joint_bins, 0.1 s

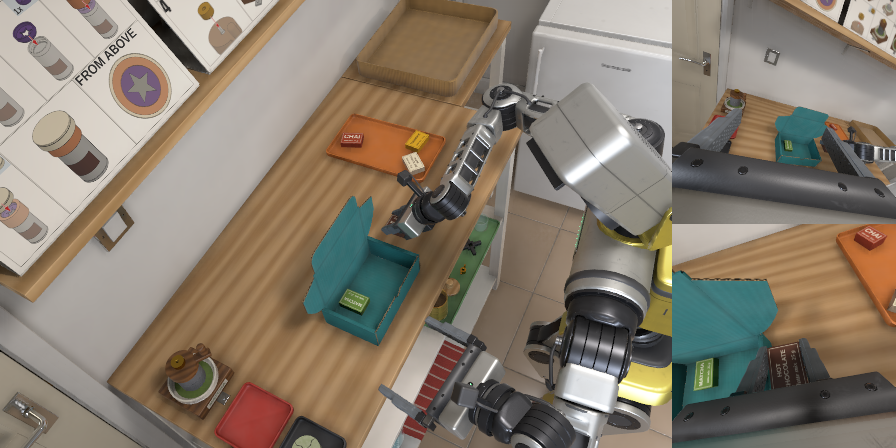R joints 81 23 -89 110 -142 93 93, 504 -52 104, 68 -9 -72, -13 -99 -1, 41. L joints -1 59 78 137 -79 89 22, 294 363 393, 93 -30 -23, -26 -95 16, 110. Torso joints 428. Base. Camera 134 677 1203, 36 -49 -79, -90 -40 -16

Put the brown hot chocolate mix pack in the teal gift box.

128 112 128 114 128 129 129 84 128 128 128 128 128 128 128 255 128 128 128 128
